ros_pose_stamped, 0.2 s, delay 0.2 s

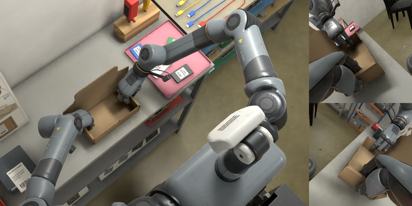R 493 -106 34, 0 0 -100, 0 100 0, 3, tips 16 38 123, 24 58 125, 6 58 124, -13 40 63. L 500 108 34, 0 0 -100, -2 100 0, 4, tips 17 -39 123, 25 -59 124, 6 -60 125, -14 -42 57. Camera 50 386 1544, 22 -33 -92, -66 -74 11
right_pose: {position: {x: 0.4934, y: -0.1058, z: 0.0340}, orientation: {x: -0.001, y: -1.000, z: 0.002, w: 0.001}}
right_gripper: {position: 0.0035}
right_thumb: {thumb_x: 0.0164, thumb_y: 0.0381, thumb_z: 0.1234}
right_index: {index_x: 0.0245, index_y: 0.0580, index_z: 0.1249}
right_middle: {middle_x: 0.0056, middle_y: 0.0581, middle_z: 0.1243}
right_ring: {ring_x: -0.0132, ring_y: 0.0401, ring_z: 0.0634}
left_pose: {position: {x: 0.5002, y: 0.1081, z: 0.0343}, orientation: {x: 0.012, y: -1.000, z: 0.000, w: 0.000}}
left_gripper: {position: 0.0035}
left_thumb: {thumb_x: 0.0168, thumb_y: -0.0394, thumb_z: 0.1227}
left_index: {index_x: 0.0246, index_y: -0.0590, index_z: 0.1243}
left_middle: {middle_x: 0.0056, middle_y: -0.0598, middle_z: 0.1246}
left_ring: {ring_x: -0.0135, ring_y: -0.0425, ring_z: 0.0567}

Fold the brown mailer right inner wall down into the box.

right_pose: {position: {x: 0.4936, y: -0.1094, z: 0.0334}, orientation: {x: -0.003, y: -1.000, z: 0.002, w: 0.001}}
right_gripper: {position: 0.0000}
right_thumb: {thumb_x: 0.0184, thumb_y: 0.0529, thumb_z: 0.1183}
right_index: {index_x: 0.0235, index_y: 0.0488, index_z: 0.1218}
right_middle: {middle_x: 0.0056, middle_y: 0.0499, middle_z: 0.1214}
right_ring: {ring_x: -0.0132, ring_y: 0.0401, ring_z: 0.0604}
left_pose: {position: {x: 0.5006, y: 0.1064, z: 0.0340}, orientation: {x: 0.013, y: -1.000, z: -0.003, w: 0.001}}
left_gripper: {position: 0.0000}
left_thumb: {thumb_x: 0.0198, thumb_y: -0.0544, thumb_z: 0.1177}
left_index: {index_x: 0.0236, index_y: -0.0520, index_z: 0.1223}
left_middle: {middle_x: 0.0056, middle_y: -0.0528, middle_z: 0.1226}
left_ring: {ring_x: -0.0133, ring_y: -0.0417, ring_z: 0.0571}
